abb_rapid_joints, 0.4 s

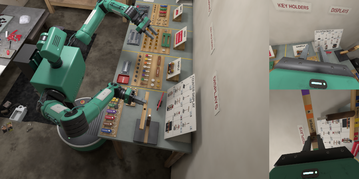R joints 133 24 -128 126 32 -87 31, 628 -131 333, 98 -19 -12, -12 -1 -99, 21. L joints 135 67 -105 111 89 -55 -150, 623 318 454, 81 -29 -50, -34 -94 0, 37. Torso joints 573. Base. Camera 651 -632 1299, -8 51 -85, 99 17 1
T_ROB_R: MoveAbsJ [132.5,24.4,-128.0,125.7,32.0,-87.2,31.2], vmax, fine, tool0;
T_ROB_R: g_MoveTo 21.5;
T_ROB_L: MoveAbsJ [135.2,67.4,-104.9,110.8,88.7,-54.9,-150.2], vmax, fine, tool0;
T_ROB_L: g_MoveTo 37.4;
Set_torso [573.4];
Set_base [0.0,0.0,0.0];

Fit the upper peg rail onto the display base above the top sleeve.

T_ROB_R: MoveAbsJ [125.0,29.1,-126.5,122.5,18.1,-88.5,28.9], vmax, fine, tool0;
T_ROB_R: g_MoveTo 0.4;
T_ROB_L: MoveAbsJ [135.3,67.6,-104.8,110.9,88.7,-55.0,-150.2], vmax, fine, tool0;
Set_base [0.0,0.1,0.0];
